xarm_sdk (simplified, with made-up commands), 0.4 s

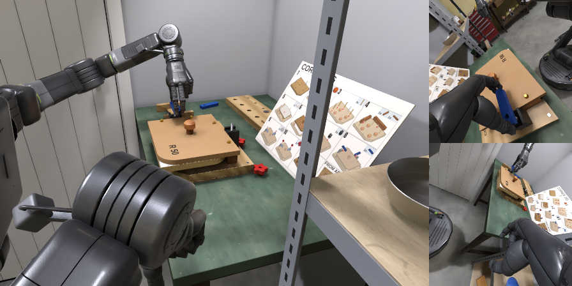R 362 -247 144, 0 0 -100, 34 94 0, 35, tips 15 12 124, 15 81 125, 6 43 75, -10 40 67, -21 39 59. L 496 395 132, 0 -1 -100, -3 100 -1, 82, tips 15 3 126, 24 -95 126, 5 -92 126, -10 -43 56, -21 -38 54. Base. Camera 342 -542 492, 26 84 -47, 96 -29 1
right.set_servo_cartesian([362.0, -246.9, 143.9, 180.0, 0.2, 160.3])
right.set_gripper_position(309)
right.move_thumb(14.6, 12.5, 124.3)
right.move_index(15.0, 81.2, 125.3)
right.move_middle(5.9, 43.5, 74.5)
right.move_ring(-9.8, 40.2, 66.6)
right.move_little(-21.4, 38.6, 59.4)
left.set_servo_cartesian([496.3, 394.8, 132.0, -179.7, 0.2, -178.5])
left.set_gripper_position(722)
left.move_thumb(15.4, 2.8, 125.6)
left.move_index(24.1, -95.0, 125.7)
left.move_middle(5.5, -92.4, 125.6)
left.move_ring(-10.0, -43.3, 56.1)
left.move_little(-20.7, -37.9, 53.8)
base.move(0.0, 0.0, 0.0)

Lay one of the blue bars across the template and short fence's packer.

right.set_servo_cartesian([362.0, -246.9, 144.0, 179.9, 0.2, 160.3])
right.set_gripper_position(307)
right.move_thumb(14.8, 12.4, 124.3)
right.move_middle(5.9, 43.5, 74.6)
right.move_ring(-9.8, 40.6, 66.4)
right.move_little(-20.8, 37.9, 59.5)
left.set_servo_cartesian([496.2, 395.2, 127.7, -179.7, 0.2, -178.5])
left.set_gripper_position(587)
left.move_thumb(16.0, -15.2, 127.5)
left.move_index(21.1, -84.0, 126.7)
left.move_middle(6.8, -84.1, 124.6)
left.move_ring(-10.2, -43.5, 55.6)
left.move_little(-20.3, -38.6, 53.4)
